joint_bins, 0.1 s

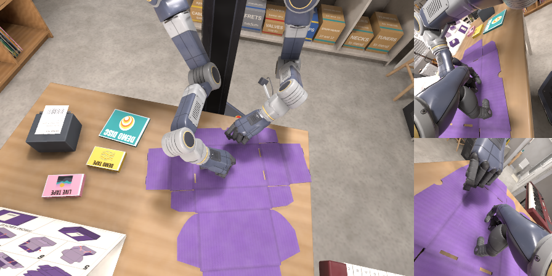R joints -39 41 54 73 5 -105 -97, 486 -40 758, 1 1 -100, -3 100 1, 25, tips 16 19 106, 16 75 107, 6 43 74, -10 40 66, -21 39 59. L joints 63 11 -78 110 44 -83 -47, 375 45 777, 4 -10 -99, -35 93 -10, 26, tips 16 -19 107, 16 -76 108, 6 -44 74, -10 -40 66, -21 -39 60. Torso joints 515. Base. Camera 786 -120 1475, -50 6 -86, 3 100 5

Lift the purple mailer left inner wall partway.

126 130 130 130 126 126 128 91 128 128 128 128 128 128 128 128 128 128 128 128 128 128 128 125 138 135 129 137 123 130 69 128 128 128 128 128 128 128 128 128 128 128 128 128 128 128 128 128 128 128
